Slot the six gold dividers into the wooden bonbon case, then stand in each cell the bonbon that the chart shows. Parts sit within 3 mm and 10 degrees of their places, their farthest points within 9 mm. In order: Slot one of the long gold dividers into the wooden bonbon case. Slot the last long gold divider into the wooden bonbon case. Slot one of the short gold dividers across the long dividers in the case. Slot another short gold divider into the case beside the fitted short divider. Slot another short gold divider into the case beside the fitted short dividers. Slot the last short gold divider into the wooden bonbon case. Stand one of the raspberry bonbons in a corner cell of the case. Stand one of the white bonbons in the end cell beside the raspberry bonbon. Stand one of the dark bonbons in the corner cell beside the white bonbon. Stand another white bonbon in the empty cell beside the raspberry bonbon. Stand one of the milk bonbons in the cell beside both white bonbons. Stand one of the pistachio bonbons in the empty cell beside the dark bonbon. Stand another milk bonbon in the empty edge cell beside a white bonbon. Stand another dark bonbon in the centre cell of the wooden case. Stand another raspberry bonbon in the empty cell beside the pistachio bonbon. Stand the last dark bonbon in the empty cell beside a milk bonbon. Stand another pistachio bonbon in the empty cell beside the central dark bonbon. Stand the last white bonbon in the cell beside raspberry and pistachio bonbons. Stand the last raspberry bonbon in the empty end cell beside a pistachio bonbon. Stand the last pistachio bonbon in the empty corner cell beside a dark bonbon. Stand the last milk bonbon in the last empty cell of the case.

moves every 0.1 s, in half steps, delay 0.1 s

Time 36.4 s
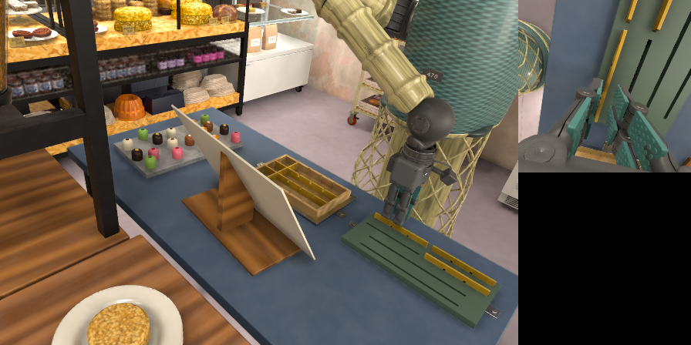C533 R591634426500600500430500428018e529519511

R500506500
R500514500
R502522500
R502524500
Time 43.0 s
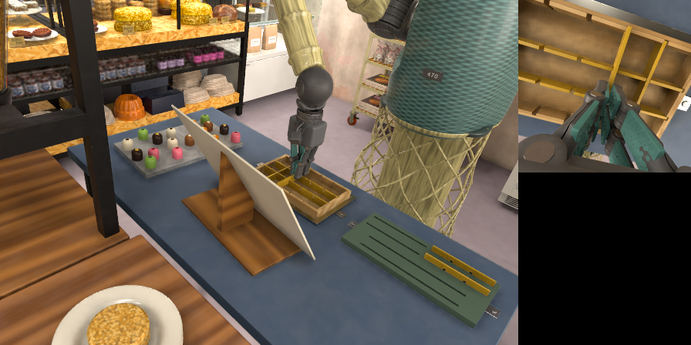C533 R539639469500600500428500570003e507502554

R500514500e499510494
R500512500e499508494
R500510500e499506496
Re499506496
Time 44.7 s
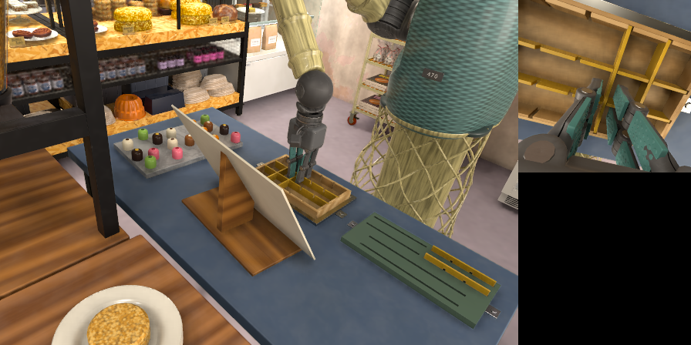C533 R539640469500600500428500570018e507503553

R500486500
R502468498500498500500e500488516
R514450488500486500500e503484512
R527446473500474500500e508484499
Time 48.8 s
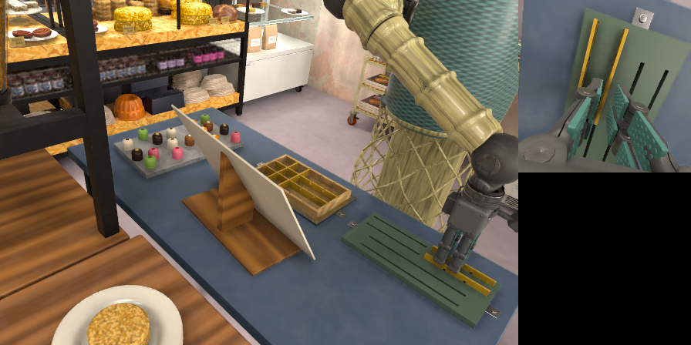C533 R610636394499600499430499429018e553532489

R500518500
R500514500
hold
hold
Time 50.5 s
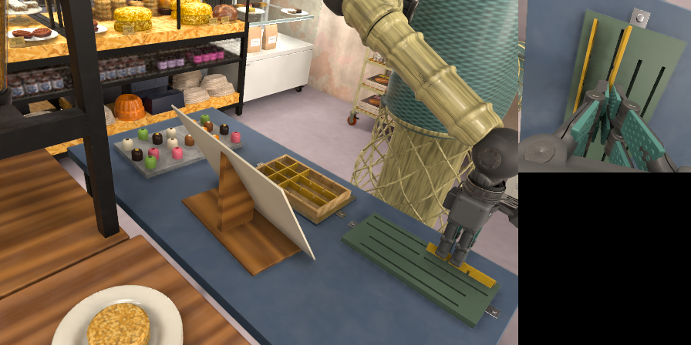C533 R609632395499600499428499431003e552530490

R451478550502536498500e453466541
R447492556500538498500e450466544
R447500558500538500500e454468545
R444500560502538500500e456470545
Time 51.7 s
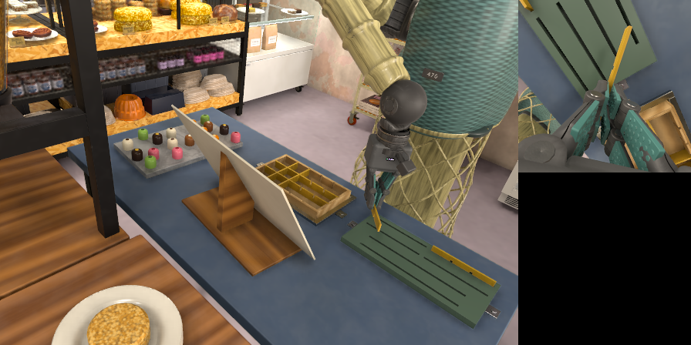C533 R575628431500600500400500507003e526509519

R447498558500536500500e471476553
R447500558500538500500e471476555
R445500558502538500500e473478553
R445500558502538500500e475480553
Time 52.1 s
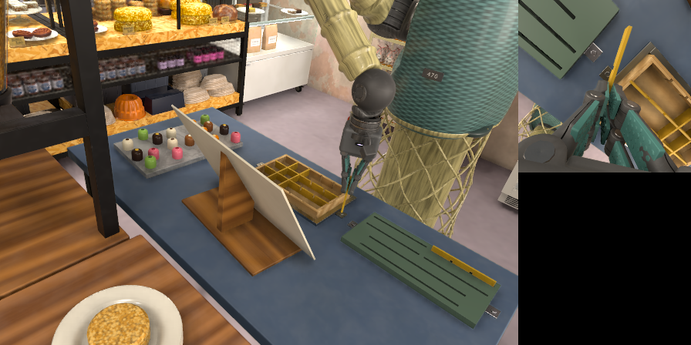C533 R563628444500600499406500534003e519503531

R445498558502536502500e477480556
R447500556502536500500e479482554
R449510554500536500500e480486550
R456520547500534500500e483494538
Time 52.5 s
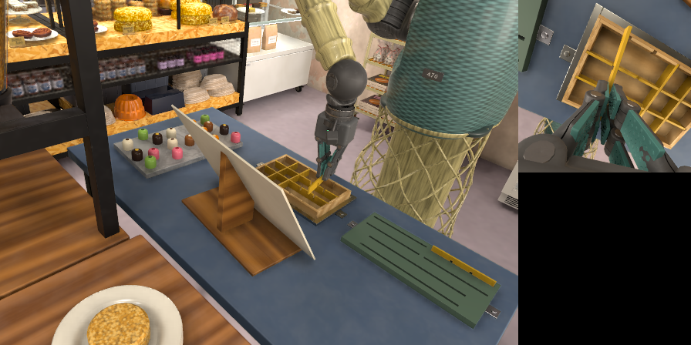C533 R552628456500600500419500558003e514499543

R472526531500524502500e490502517
R489524511502510502500
R498516502502504500500
hold
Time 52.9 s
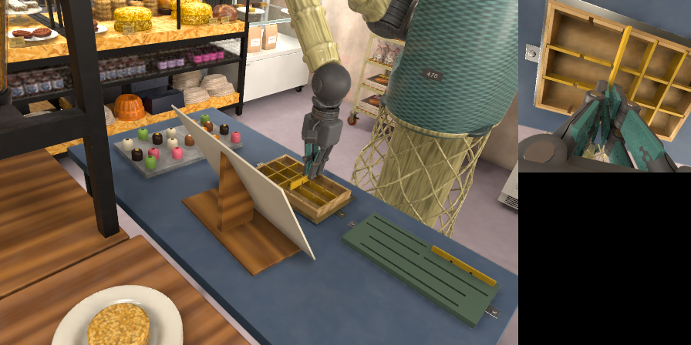C533 R546634462499600500428500569003e511499548

hold
hold
hold
hold
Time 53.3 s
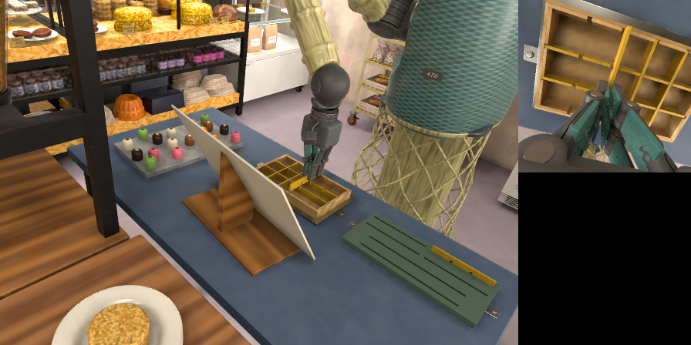C533 R546634462500600500428500570003e511500547

hold
hold
R502500498
hold
hold
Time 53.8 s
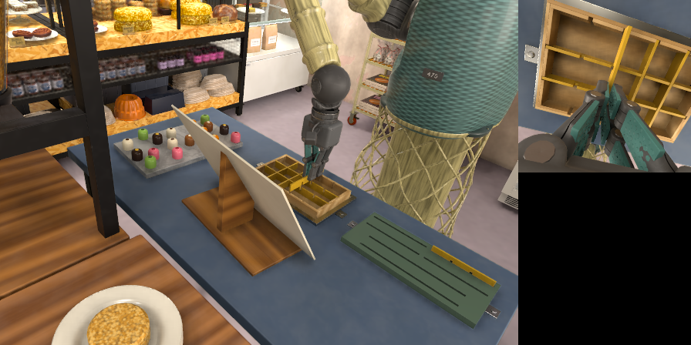C533 R547634462500600500428500570003e511500547

hold
R500504500
R500508500
R500510500
R502508500
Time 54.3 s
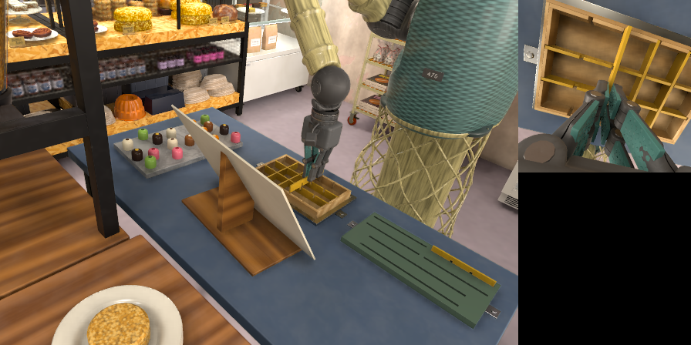C533 R546635462500600500428500570003e511500547

R502504500
hold
hold
R500502500
R500506500
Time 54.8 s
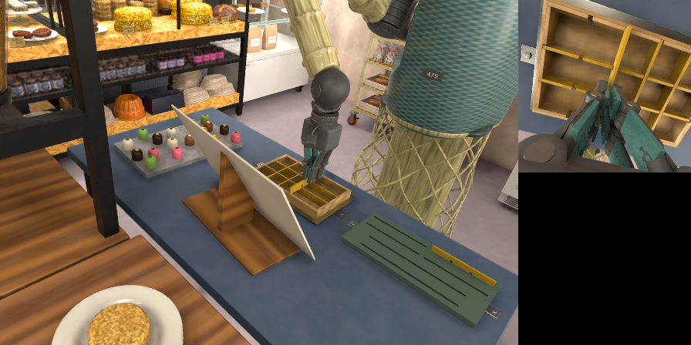C533 R547636462500600500428500570003e511501546

R500510500
R500512500
R500514500
R500514500
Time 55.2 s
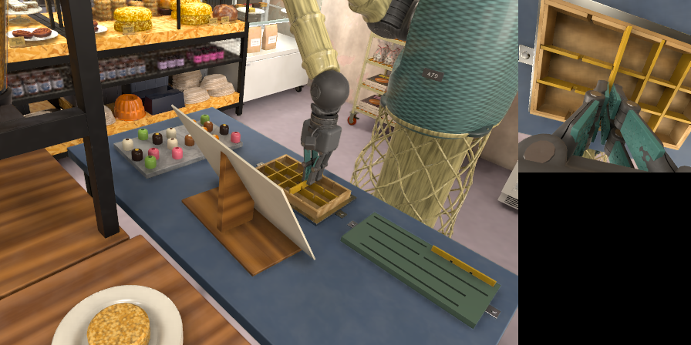C533 R547637462500600500428500570003e511501545

R500514500
R502512500500500500500
R502512500
R500512500
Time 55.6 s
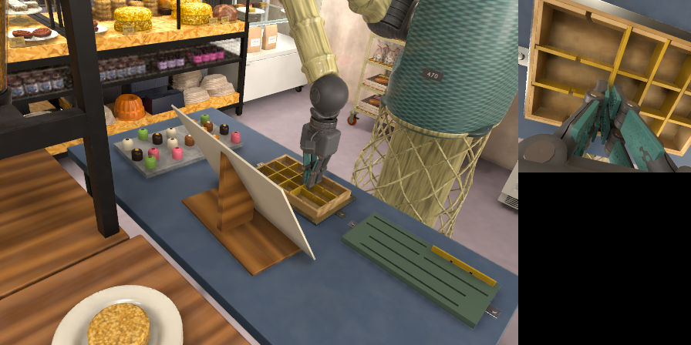C533 R547640462499600500428500570003e512502544

R500512500e494512497
Re494512499
hold
hold
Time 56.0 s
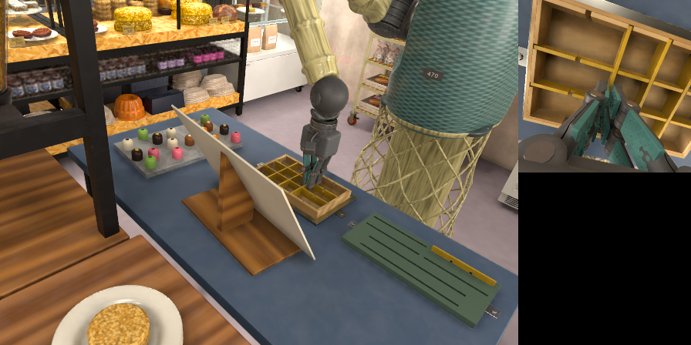C533 R547640462499600499428500570003e511503544

hold
R500504500500500500512
R500500500
R500498500
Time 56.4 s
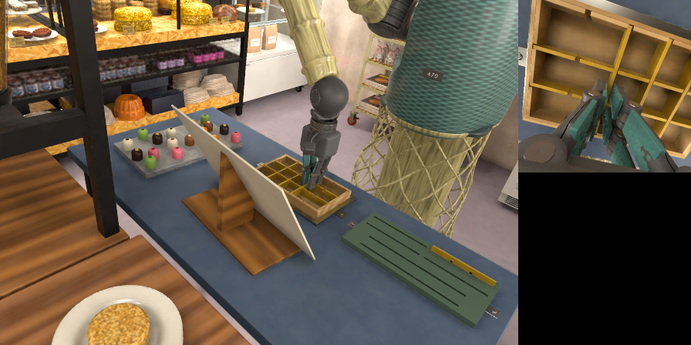C533 R547641462499600499428500570016e511503544

hold
hold
hold
hold
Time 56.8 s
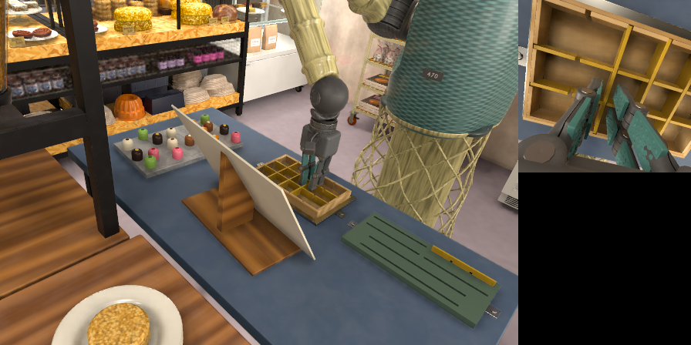C533 R547640462499600499428500570018e511503544

hold
R500484500
R502468498500498500500
R513452490500486500500e502484514
R525446481502474500500e505488505
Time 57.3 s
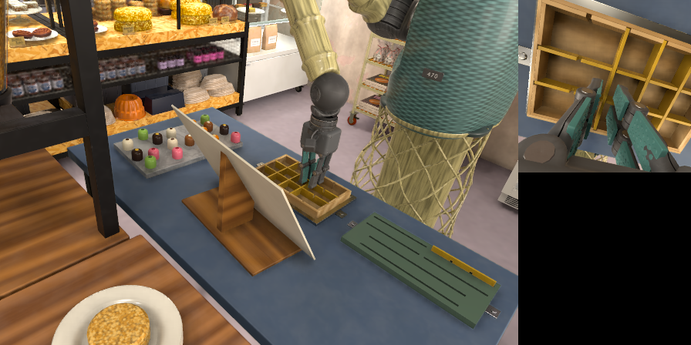C533 R547637461499600499428500569018e512501545

R541462465502466500500e513496479
R556486451500464500500e520508454
R563500445500462500500e525516443
R563500445500462500500e527518443
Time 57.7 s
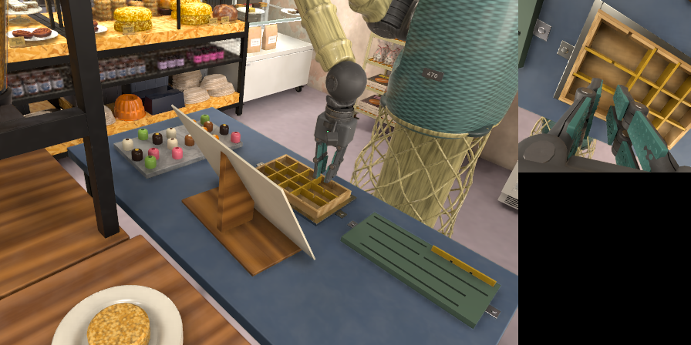C533 R555629454499600500414500551018e514500541

R563498447500462500500e527518445
R563500447498464500500e527520445
R563500447498464500500e527520447
R563500445500462498500e529522447
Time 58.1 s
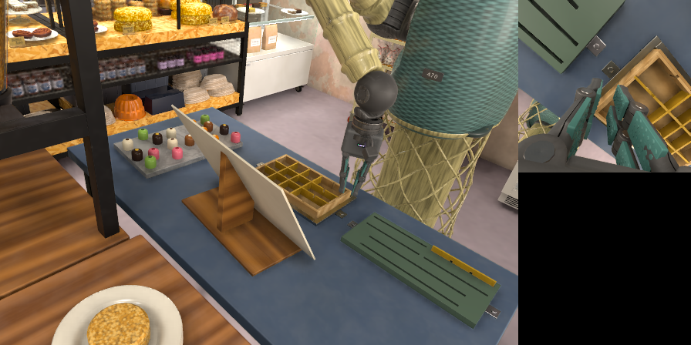C533 R568629443499600500403499525018e520504529

R561500447500462498500e533522448
R561502447498462500500e532524450
R563500447498464500500e532524452
R563500447500464500500e534526450
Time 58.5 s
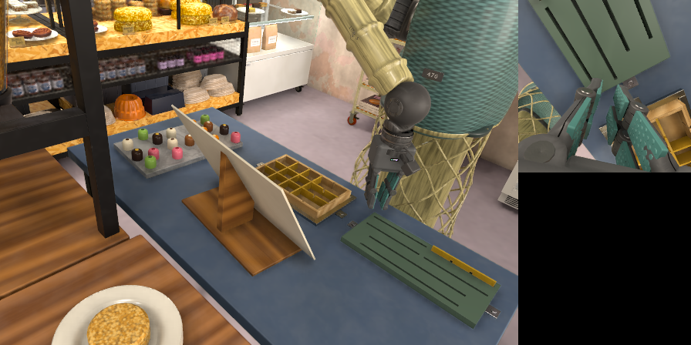C533 R581630431500600500400499497018e527509517

R561500447500462500500e538526450
R561500447498462500500e538528452
R563500447498462500500e540528455
R563498447498462500500e542528455
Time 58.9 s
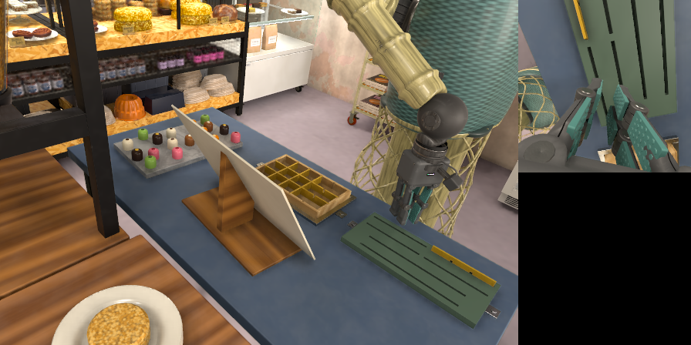C533 R594630420499600500405499470018e535515507

R563500447498464500500e544528455
R561500447498464500500e546528455
R561504449500462500500e548534456
R554510452500464500500e545536459
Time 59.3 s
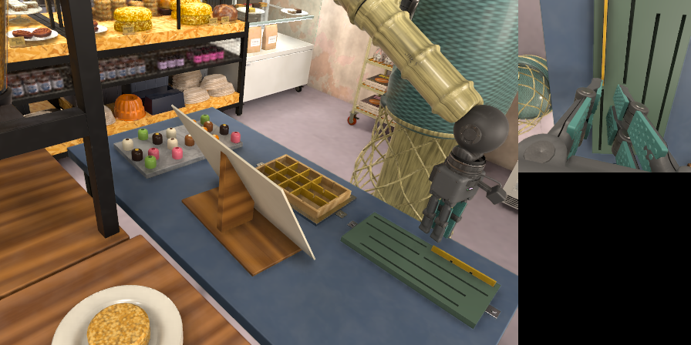C533 R608629408499600500417499445018e545521497

R538520466498474500500
R518524484498486500500
R506518497498494500500
hold
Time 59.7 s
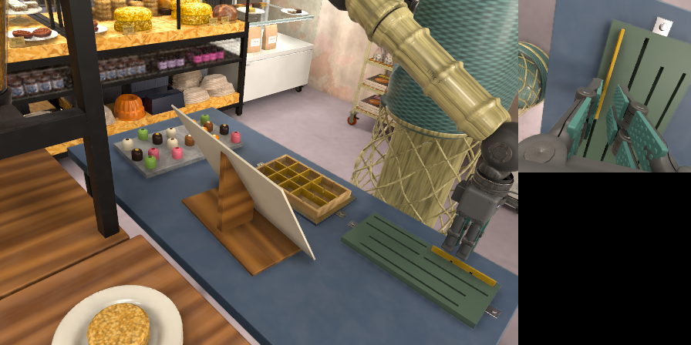C533 R616633401499600500429499429018e552528490

hold
R500498500500500500500
hold
R500502500
R500508500
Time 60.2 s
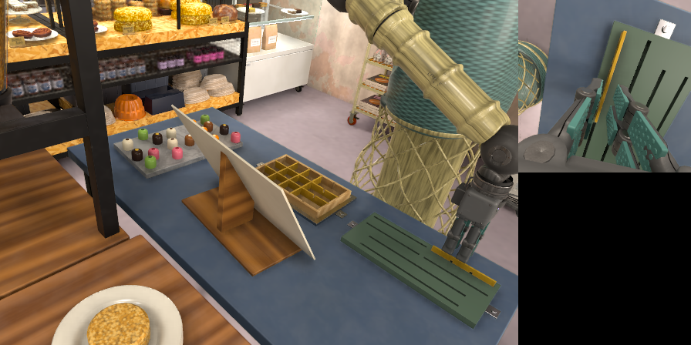C533 R616634400499600499430499428018e553528490

R500514500
R500520500
R500522500
R500518500
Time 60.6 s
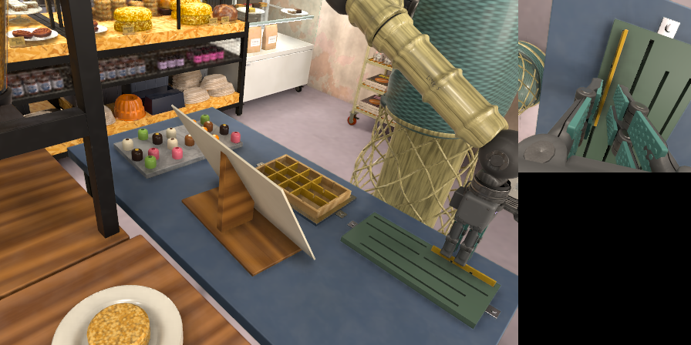C533 R616637400499600499430499428018e553529489

R500514500
hold
hold
hold
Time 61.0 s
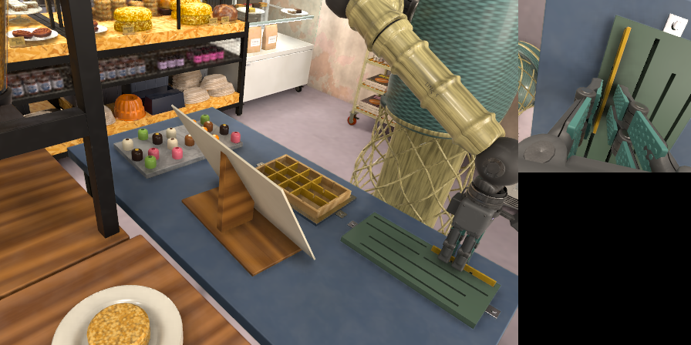C533 R616640400499600499430499429018e553531489

R500500502500500500482
Re494508501
R500500500
hold
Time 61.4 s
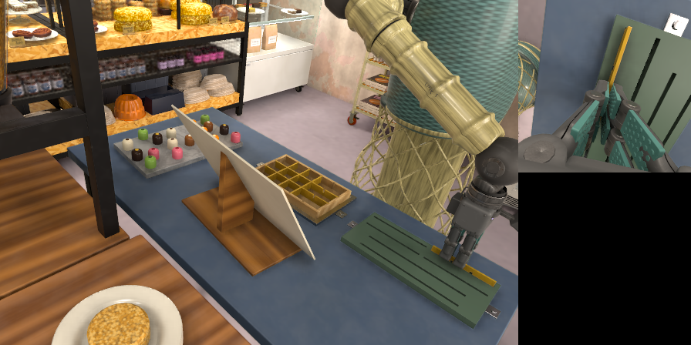C533 R616640401499600499430499428003e553531489

hold
hold
R500490500
R500478500
R500462500
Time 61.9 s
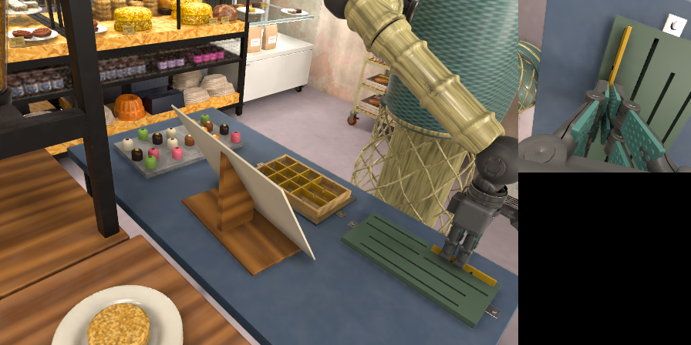C533 R616639400499600499430499429003e553531489

R498454504500504500500
R482454516500518500500e481466522
R466464530500530500500e468464530
R453478541500536500500e461466536
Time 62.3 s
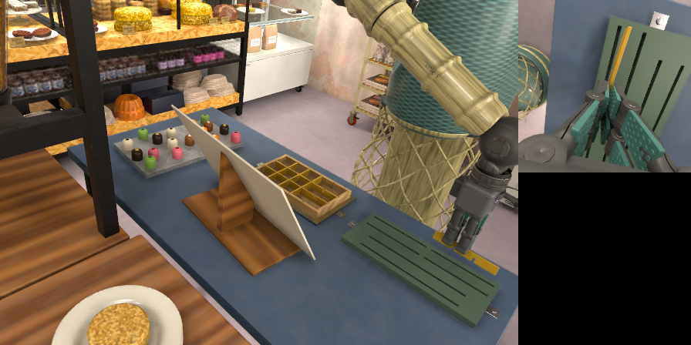C533 R614630403499600499424499435003e551525492

R448492544502536500500e461468538
R448500546502538500500e459474539
R448500546502538500500
R446500548502538500500
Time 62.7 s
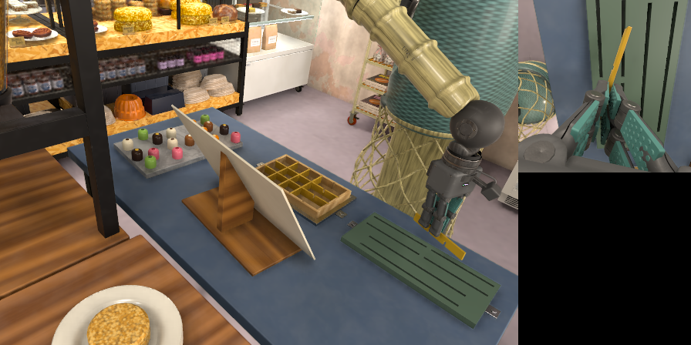C533 R603628412499600499409499458003e543518500

R444498545500538500500e463474542
R448500546500536500500e463478542
R446500546502536500500e467476542
R446498546502536500500e469476542
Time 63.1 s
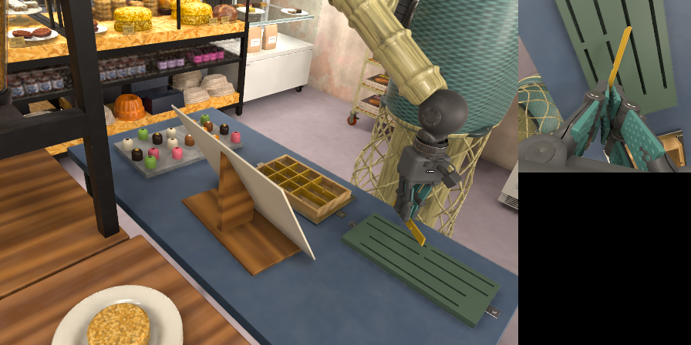C533 R591628422499600499401499485003e535512509

R448500546500538500500e468476544
R448500546500538500500e471476543
R446500546502538500500e473476543
R446498544502536500500e474476545
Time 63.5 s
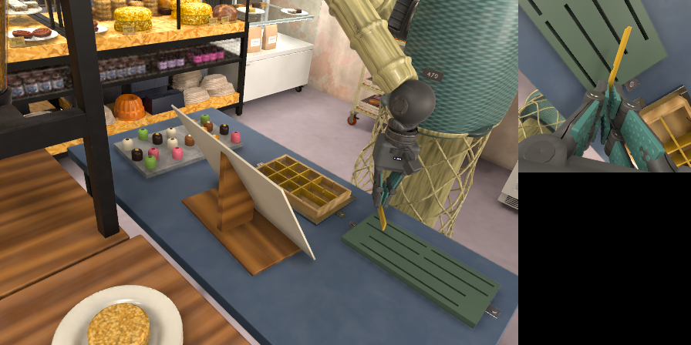C533 R580628432499600499401500513003e528507518

R448500546502536500500e474480545
R448500546500536500500e474480547
R446498546500538500500e476478547
R446500548502538500500e478480546
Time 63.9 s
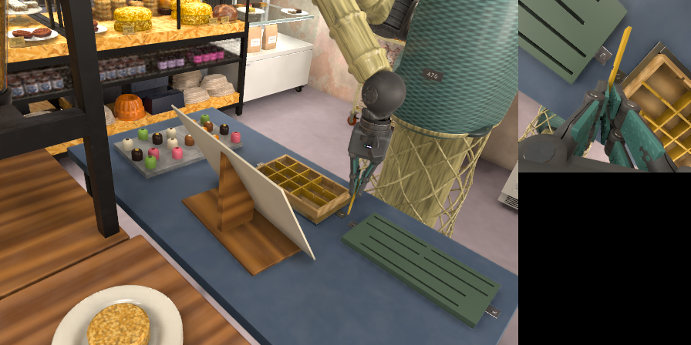C533 R568628442500600499408500540003e522502528

R448500546502536500500e480482544
R450510542500536500500e481488540
R455518537500534500500e484492530
R471524525502524500500e492500513
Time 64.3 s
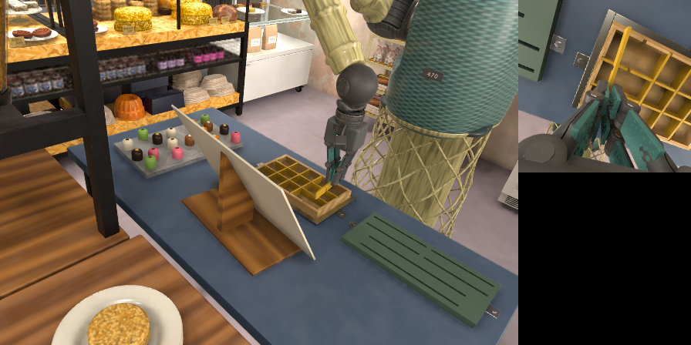C533 R557629452500600499423501563003e517499538

R489526511502512502500e499508496
R498518502e501506492
hold
hold
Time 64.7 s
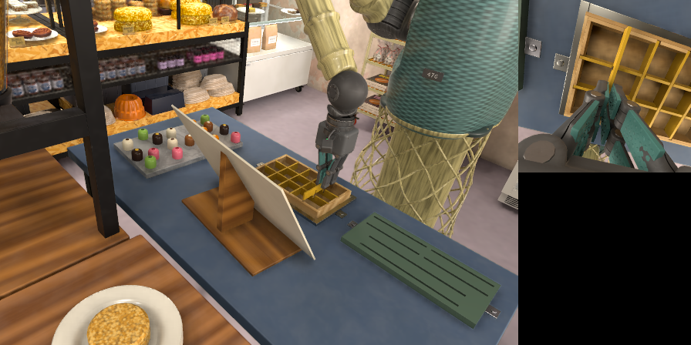C533 R554634454499600500428499570003e516500538

hold
hold
hold
R502502500
R500508500
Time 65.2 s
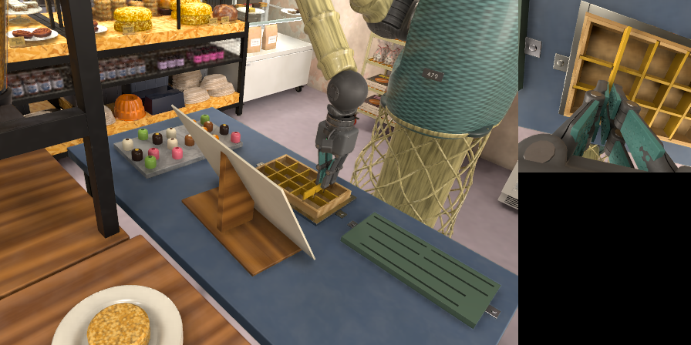C533 R554634454499600500428499569003e516500538

R500510498
R500508498
R500504500
hold
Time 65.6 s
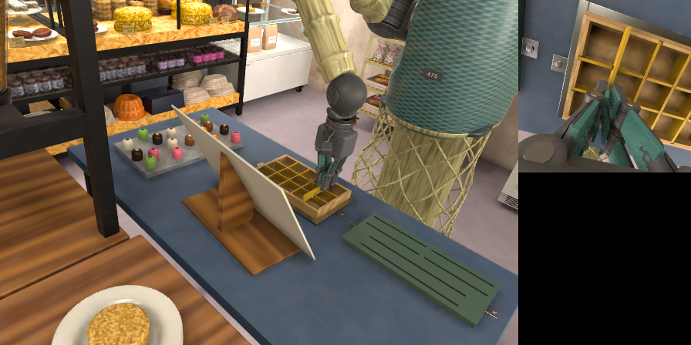C533 R554635454499600500428499569003e517500537

hold
R500502500
R500506500
R502510500
R502512500
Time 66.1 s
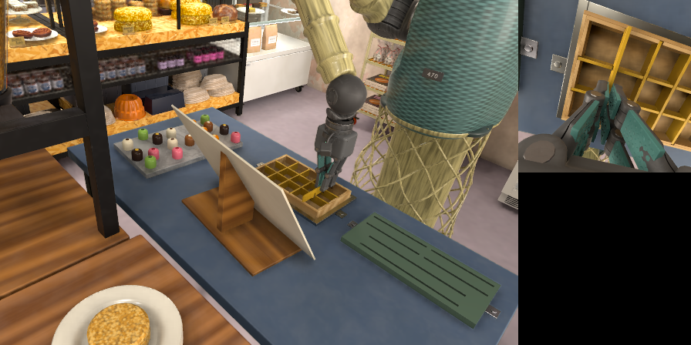C533 R554636454499600500428500569003e517501537

R500514500
R500514500
R502514500
R502514500
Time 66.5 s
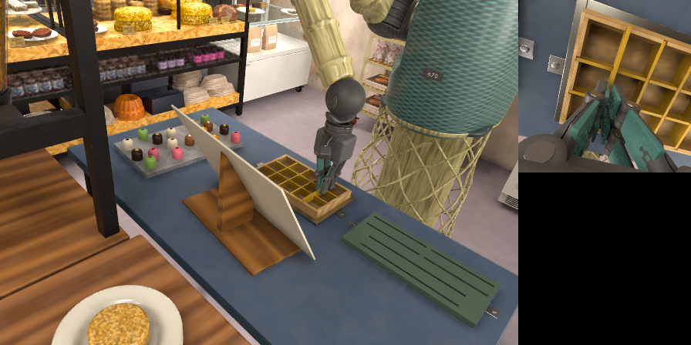C533 R554638454499600500428499569003e517502536

R500514500
R500514500
R500512500
hold
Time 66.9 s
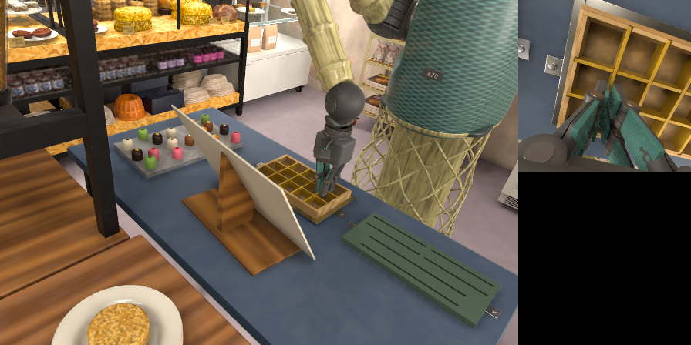C533 R554640454499600500428499569003e517502535

hold
R502506500500500500524
R502500500e493506505
Re493506505
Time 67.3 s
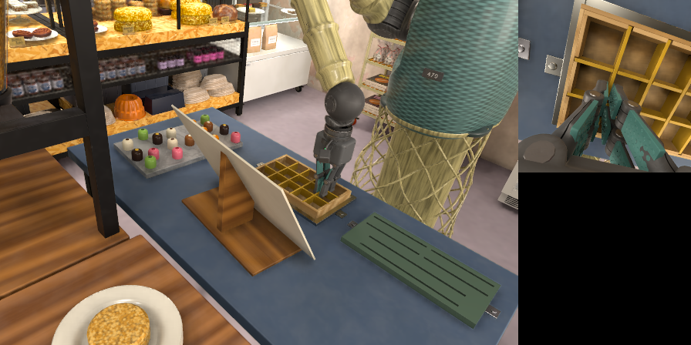C533 R554640454499600500428500569013e517502535

hold
R500498500
hold
hold
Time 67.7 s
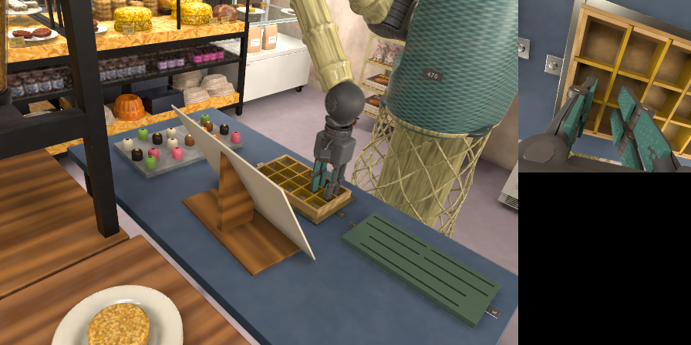C533 R554640454499600500428500569030e516503535

hold
R500484500
R500468500
R495444505
R484432518e490468549
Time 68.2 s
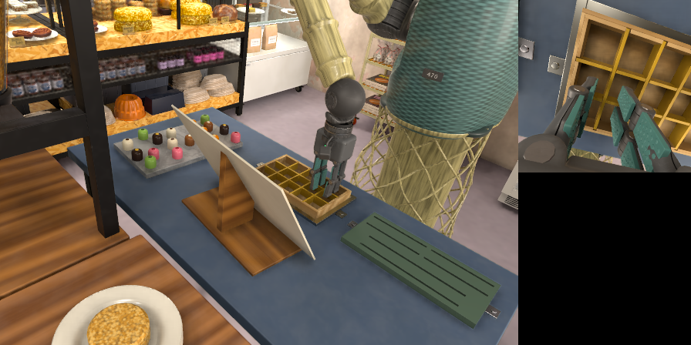C533 R554637454499600500428500569030e516501537

R459448539e473476571
R436476563e464490582
R422496573e459498590
R420500575e460502592
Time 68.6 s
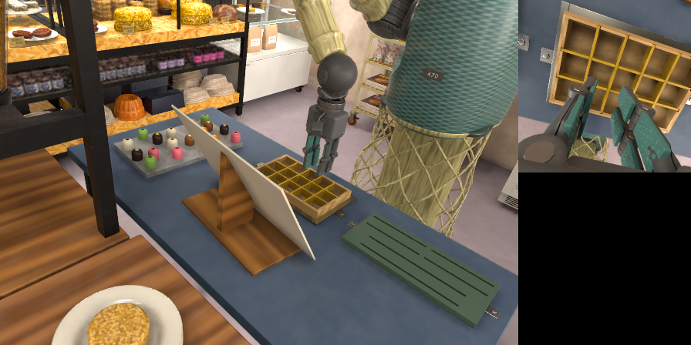C533 R546627462499600500428500569030e512496551

R422500575e464504592
R424498573e469506591
R422498573e470508593
R422500573e474510594
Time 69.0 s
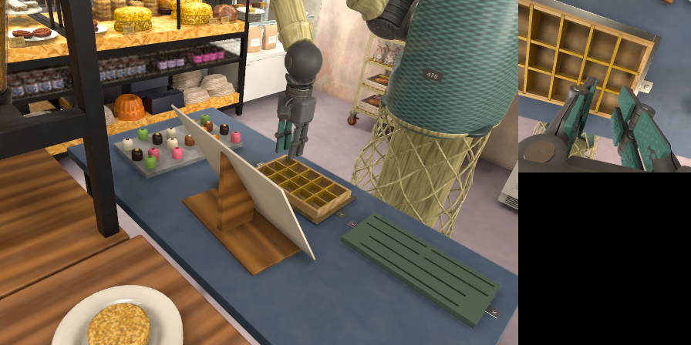C533 R529627478500600499428500569030e504497571

R422500575e478514594
R422500575e480516594
R422498573e484518595
R425500571e489520591
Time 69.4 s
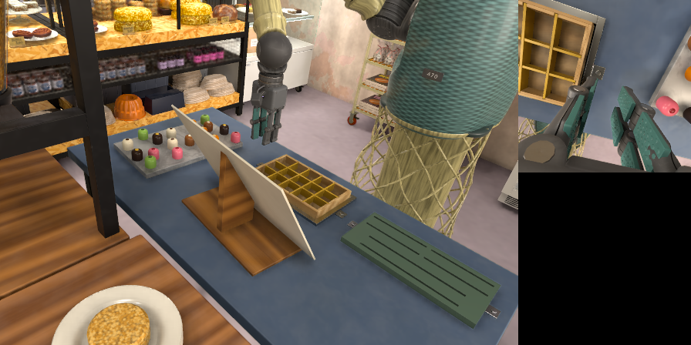C533 R512627494500600499428500569030e498500592

R427504568e492522584
R434506560e493522572
R457514539
R482520518
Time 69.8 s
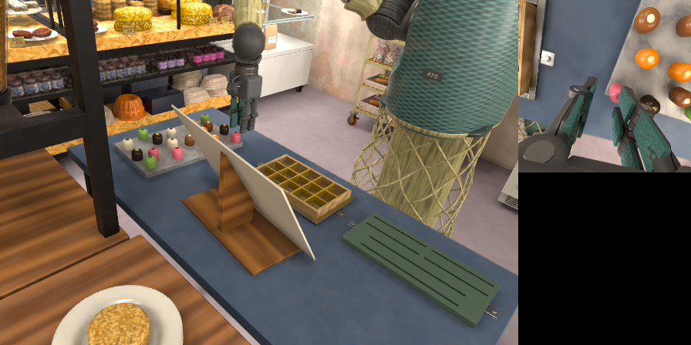C533 R497628509500600499428500569030e496506611

R495516505
hold
hold
hold
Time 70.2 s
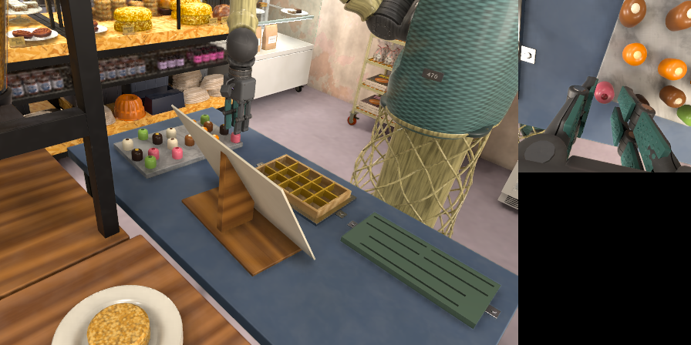C533 R494631512500600500428500569030e496507612

hold
hold
R502498496
hold
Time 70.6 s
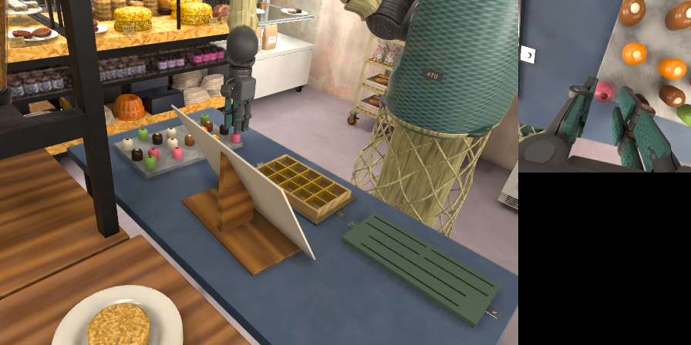C533 R494631512499600500428500569030e496507612

hold
R500500500
hold
R500502500498502500503
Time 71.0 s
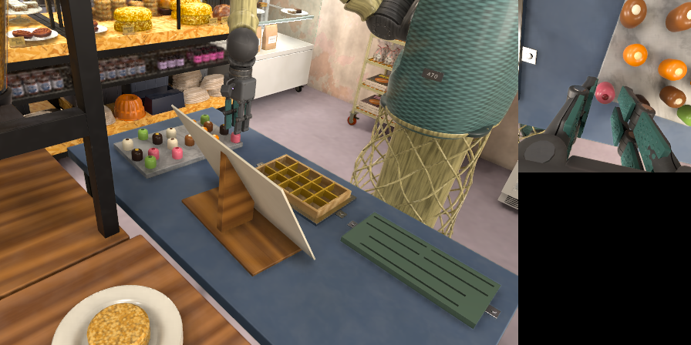C533 R494630511499600500428500569030e496507612

R502508500500502500503
R502514500500500500500
R502518500
R502518500
